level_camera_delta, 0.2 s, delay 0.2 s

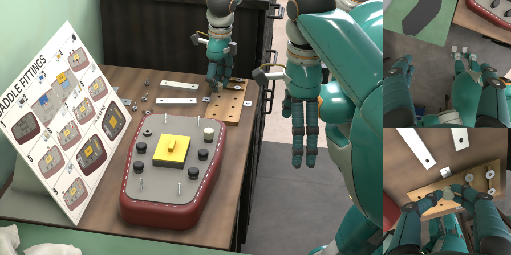R 80 856 1479, 0 100 1, 47 0 88, 14, tips 0 -16 144, 12 15 146, -12 16 145. L 186 621 908, 0 100 0, -6 0 100, 126, tips 0 75 145, 12 -74 147, -12 -74 147. Base. Camera 912, 1 56 83, 100 -1 0

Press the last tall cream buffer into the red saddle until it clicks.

R454438435500500500486t500513495i500491496m500490496 L500500500 B500500500
